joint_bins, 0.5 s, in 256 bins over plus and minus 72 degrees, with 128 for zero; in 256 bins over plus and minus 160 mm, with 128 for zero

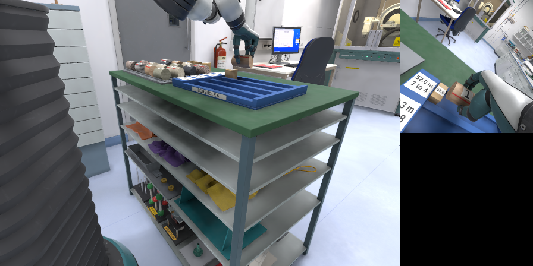R joints 10 53 73 23 -58 46, 440 -682 979, 5 -7 -100, 63 -77 8, 42, tips 15 18 124, 24 75 125, 6 76 125, -10 43 56, -22 42 51. Torso joints 453. Base. Camera -461 -492 1060, 91 -2 -41, -2 -100 1

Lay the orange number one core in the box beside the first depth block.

132 118 114 119 138 124 72 129 127 129 128 128 128 128 128 128 128 128 128 128 128 128 128 128 128 128
